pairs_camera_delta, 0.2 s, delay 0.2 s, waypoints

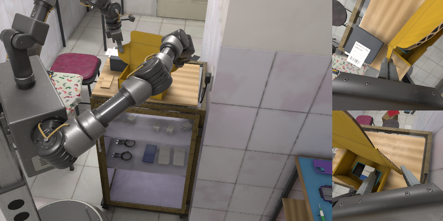R 29 -210 1513, -21 23 95, 95 -19 26, 70. L -213 -290 1553, 13 70 70, 19 67 -72, 2. Base. Camera 1970, 5 -75 -66

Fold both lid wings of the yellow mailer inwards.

R: position x=-6 y=+8 z=-7 rotation rx=+0.5 ry=-0.3 rz=-0.1 grip=-26 | L: position x=+4 y=+10 z=-11 rotation rx=+2.2 ry=-12.3 rz=-12.0 grip=-2 | base forward=+0 left=+0 turn_left=+0.0
